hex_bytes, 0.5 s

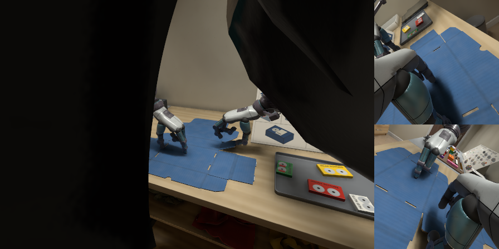R 157 386 636, -18 98 7, -89 -19 41, 33, tips 23 21 138, 24 95 139, 8 54 93. L -74 407 629, 1 100 0, -91 1 41, 59, tips 22 -4 153, 21 -111 155, 9 -55 92. Base. Camera 1279, -2 43 90, 100 4 0

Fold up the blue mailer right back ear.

801A61712800800800BD4800800800800800800800800800800800800800800800BF37F570C8018128E27FF8008087BE800800800
